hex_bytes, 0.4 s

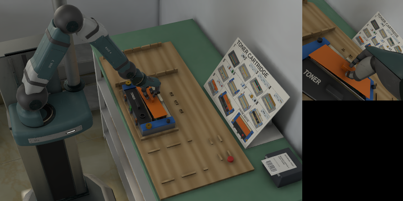R -3 1285 1314, -1 100 3, 93 0 37, 7, tips 15 31 125, 16 62 126, 7 43 69. Base. Camera 1386, 0 71 71, 100 0 0

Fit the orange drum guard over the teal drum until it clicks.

7FE803845800800800EDB8008008008008008007F47FE819800800800
